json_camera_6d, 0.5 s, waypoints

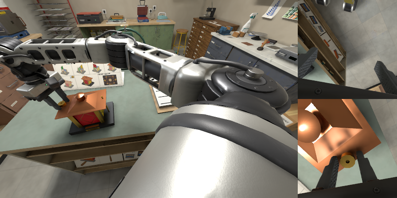R -368 18 418, 0 69 73, -17 72 -68, 35. L -247 168 62, 0 68 73, -60 58 -55, 110. Base. Head -53 47. Camera 461, 0 -69 -73
{"right": {"position": [-0.368, 0.018, 0.418], "rotation": [0.985, 0.124, -0.119, -0.172, 0.716, -0.677], "gripper": 0.035}, "left": {"position": [-0.247, 0.168, 0.062], "rotation": [0.800, 0.437, -0.411, -0.600, 0.583, -0.547], "gripper": 0.110}, "base": [0.000, 0.000, 0.000], "head": [-0.924, 0.815]}

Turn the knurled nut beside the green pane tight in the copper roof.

{"right": {"position": [-0.368, 0.018, 0.418], "rotation": [0.986, 0.118, -0.114, -0.164, 0.717, -0.678], "gripper": 0.000}, "left": {"position": [-0.247, 0.168, 0.062], "rotation": [0.800, 0.438, -0.411, -0.600, 0.583, -0.547], "gripper": 0.110}, "base": [0.000, 0.000, 0.000], "head": [-0.922, 0.814]}
